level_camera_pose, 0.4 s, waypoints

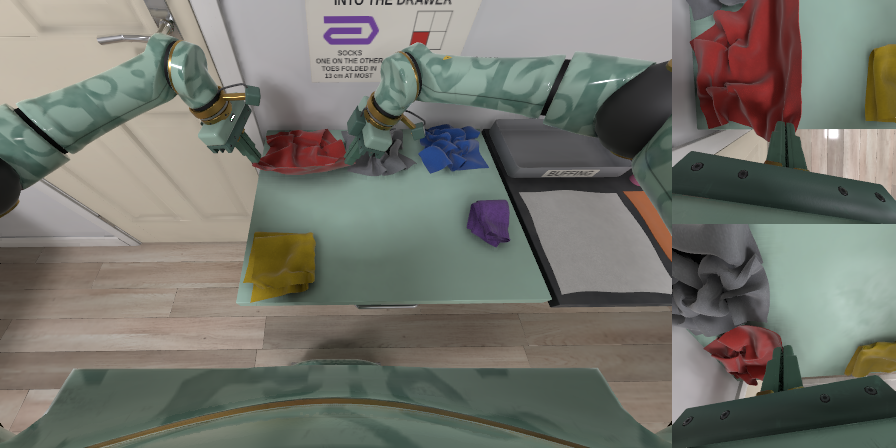R 32 430 419, -40 92 5, 8 9 -99, 2. L -186 425 421, 29 96 4, -22 11 -97, 1. Base. Head 0 60. Camera 1271, 0 87 50, 100 0 0
R508607355460592505508509401002 L454606355529596504478511403001 B500500500 E500500

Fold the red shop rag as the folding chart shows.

R508607355461592504508508401001 L454606355530595504480510403000
